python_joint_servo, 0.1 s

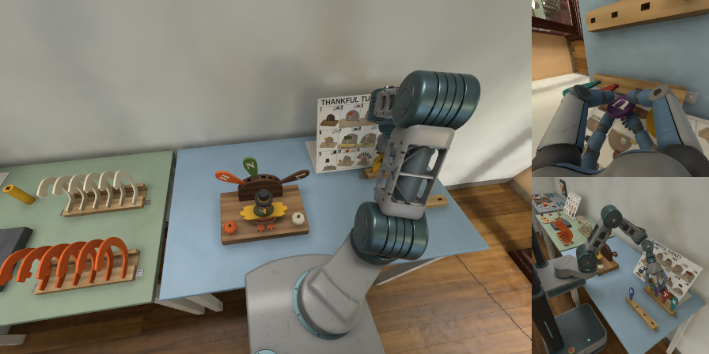R joints 53 -36 26 112 34 26 -83, 495 -417 114, 2 -54 -84, 70 61 -37, 35, tips 0 -27 157, 28 0 157, 0 27 157, -27 0 157. Torso joints 580. Base. Head -7 54. Camera 12 154 742, 58 -8 -81, -13 -99 0
arm.servo_j([0.923, -0.628, 0.450, 1.949, 0.601, 0.458, -1.442])
arm.gripper.move(0.035)
arm.move_thumb(0.000, -0.027, 0.157)
arm.move_index(0.028, 0.000, 0.157)
arm.move_middle(0.000, 0.027, 0.157)
arm.move_ring(-0.027, 0.000, 0.157)
torso.move(0.580)
base.move(0.000, 0.000, 0.000)
head.move(-0.130, 0.945)

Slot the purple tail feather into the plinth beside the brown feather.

arm.gripper.move(0.028)
arm.move_thumb(0.000, -0.023, 0.157)
arm.move_index(0.024, 0.000, 0.157)
arm.move_middle(0.000, 0.024, 0.157)
arm.move_ring(-0.022, 0.000, 0.157)
